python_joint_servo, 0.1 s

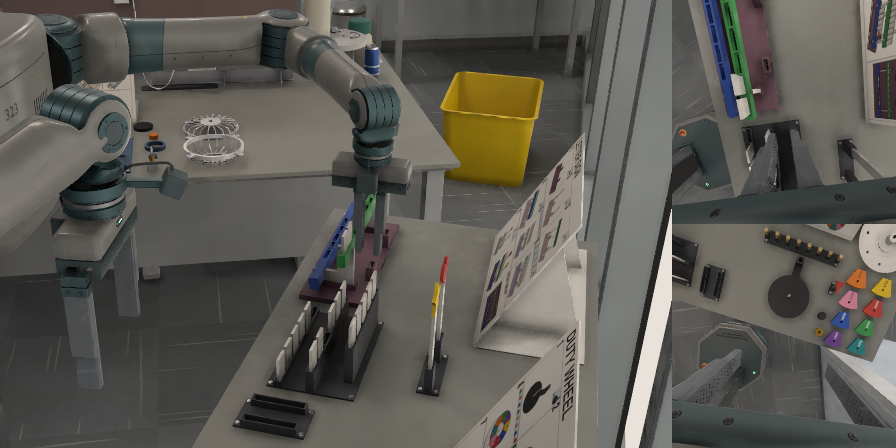R joints 105 79 -81 138 -70 104 -118, 363 -382 333, 0 0 -100, 0 -100 0, 128. L joints 86 37 -92 97 86 -86 -39, 627 198 155, -1 1 -100, 99 -16 -1, 21. Torso joints 734. Base. Camera 682 -1197 921, -7 88 -46, 100 9 2
right.servo_j([1.831, 1.374, -1.406, 2.413, -1.218, 1.807, -2.056])
right.gripper.move(0.128)
left.servo_j([1.499, 0.650, -1.607, 1.700, 1.503, -1.505, -0.683])
left.gripper.move(0.021)
torso.move(0.734)
base.move(0.000, 0.000, 0.000)

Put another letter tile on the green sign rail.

right.servo_j([1.829, 1.375, -1.407, 2.415, -1.220, 1.804, -2.056])
left.servo_j([1.440, 0.575, -1.622, 1.629, 1.449, -1.456, -0.673])
torso.move(0.735)
